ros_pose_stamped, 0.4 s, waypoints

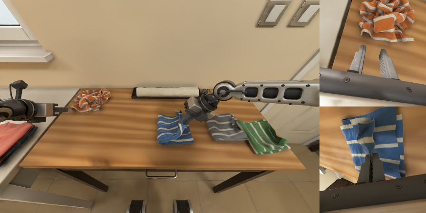R 418 -101 857, 1 54 -84, 0 -84 -54, 3. L 456 437 893, 68 0 -74, 0 -100 0, 29. Base. Head 0 46. Camera 121 0 1259, 70 0 -72, 0 -100 0
right_pose: {position: {x: 0.4180, y: -0.1007, z: 0.8571}, orientation: {x: -0.959, y: 0.003, z: -0.003, w: 0.282}}
right_gripper: {position: 0.0030}
left_pose: {position: {x: 0.4564, y: 0.4374, z: 0.8935}, orientation: {x: 0.932, y: 0.002, z: 0.362, w: 0.000}}
left_gripper: {position: 0.0285}
base: {forward: 0.0000, left: 0.0000, turn_left: 0.000}
head: {pan: 0.000, tilt: 0.799}

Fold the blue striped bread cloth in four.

right_pose: {position: {x: 0.4185, y: -0.1118, z: 0.8415}, orientation: {x: -0.954, y: 0.004, z: -0.003, w: 0.299}}
right_gripper: {position: 0.0051}
left_pose: {position: {x: 0.4564, y: 0.4373, z: 0.8937}, orientation: {x: 0.932, y: 0.003, z: 0.362, w: 0.000}}
